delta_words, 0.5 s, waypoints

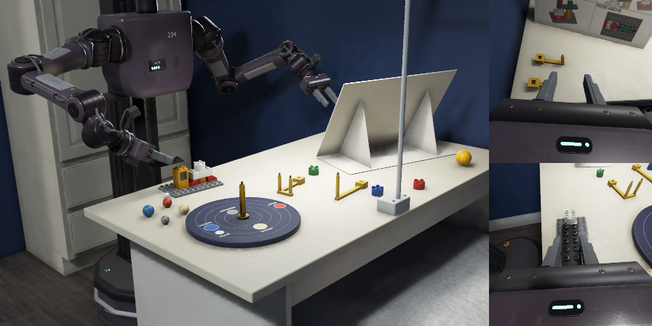R -234 502 1595, 70 50 51, 59 0 -81, 31. L 300 493 2197, 50 57 -65, -80 1 -60, 44. Base. Camera 604, -1 31 95, 100 3 0

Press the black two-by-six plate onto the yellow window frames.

R right 8 down 1 away 5 tipaway 0 close 31 L right 0 tipaway 0 B500500500
